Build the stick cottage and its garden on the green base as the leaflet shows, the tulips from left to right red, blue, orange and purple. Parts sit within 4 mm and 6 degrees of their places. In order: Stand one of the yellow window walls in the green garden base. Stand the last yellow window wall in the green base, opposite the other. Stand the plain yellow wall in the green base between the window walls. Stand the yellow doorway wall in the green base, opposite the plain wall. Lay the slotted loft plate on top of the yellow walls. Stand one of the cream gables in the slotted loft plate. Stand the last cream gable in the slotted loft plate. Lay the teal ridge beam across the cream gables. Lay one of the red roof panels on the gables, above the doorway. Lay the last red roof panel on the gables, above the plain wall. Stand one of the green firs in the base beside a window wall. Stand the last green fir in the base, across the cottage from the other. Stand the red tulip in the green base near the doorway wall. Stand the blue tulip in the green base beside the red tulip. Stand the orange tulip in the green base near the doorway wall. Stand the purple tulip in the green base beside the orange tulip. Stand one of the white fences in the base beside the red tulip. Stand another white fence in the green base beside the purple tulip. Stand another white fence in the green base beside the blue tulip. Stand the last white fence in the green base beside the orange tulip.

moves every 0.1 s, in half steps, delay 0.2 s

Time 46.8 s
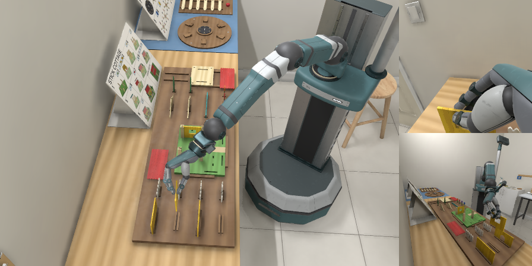C550 R490758408494565424400499508000t515538623i521553625m505554625e584697500

R539488606501508498500
R539488606500508500500
R538488608500510500500
R538488608501510498500
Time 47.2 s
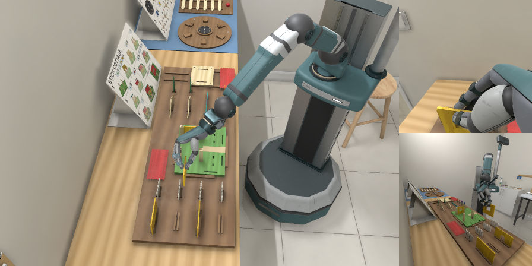C550 R497752429489565424401499514000t515538623i521553625m505554625e590677511

R538488608501510498500
R539488606501512498500
R538488608501512498500
R537488610501512498500
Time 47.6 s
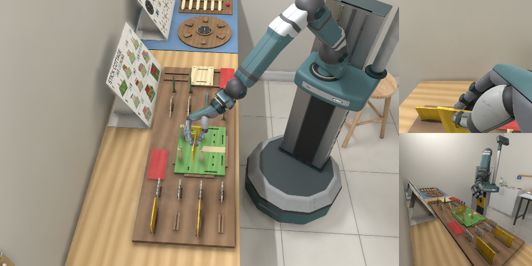C550 R505749451483564425402499521000t515538623i521553625m505554625e598664522

R538488608501514498500
R536488607500514500500
R535488608502516501500
R537488610503516499500
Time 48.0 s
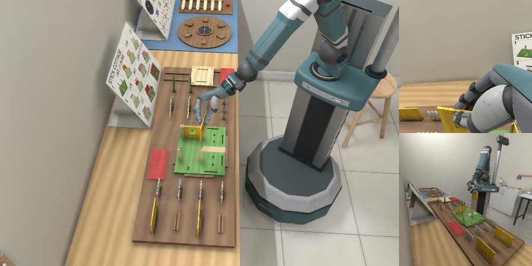C550 R513747474476564427405500531000t515538623i521553625m505554625e608655533

R537488610501518498500
R530492588501516498500
R515496549
hold
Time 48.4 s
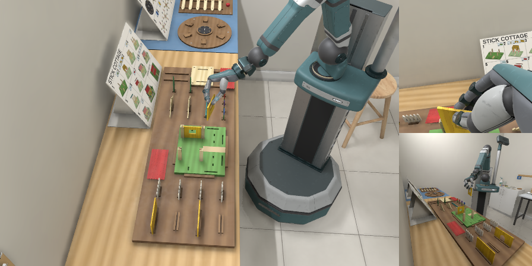C550 R519744493469565430408500540000t515538623i521553625m505554625e619649542

hold
hold
hold
R514494543500508500500
R531490586500516500500
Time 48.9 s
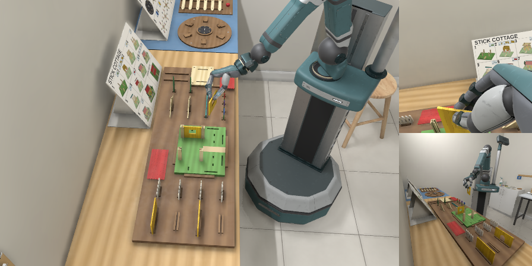C550 R521744499467565432410500544000t515538623i521553625m505554625e622648545

R540486609500522500500
R532486609500524500500
R512486610500526500500
R496486613500528500500
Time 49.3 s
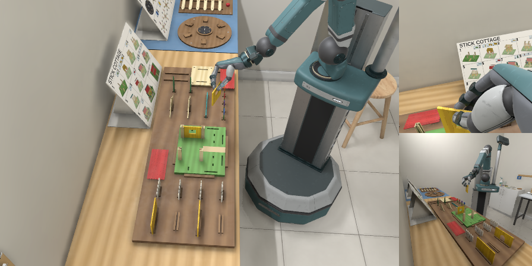C550 R526742513460565435415500552000t515538623i521553625m505554625e631646549

R488488617501528498500
R490488619503528499500
R498488620503528499500
R505488622500530500500
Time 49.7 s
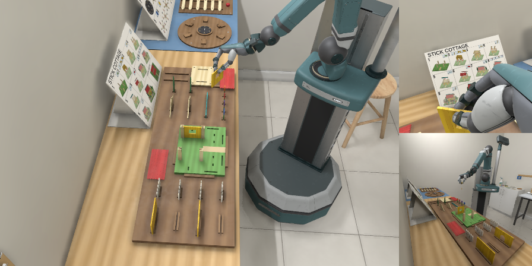C550 R527739536449565443426500567000t515538623i521553625m505554625e638645552

R510486620500530500500
R514488618500530500500
R521488618503530499500
R528488618503530499500
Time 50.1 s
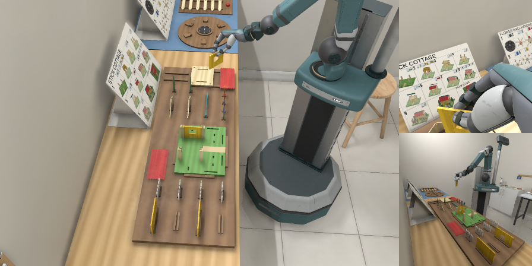C550 R527736559439565455441500580000t515538623i521553625m505554625e641645552

R535488616502530501500
R541490615500530500500
R545490612501530498500
R551488610501530498500
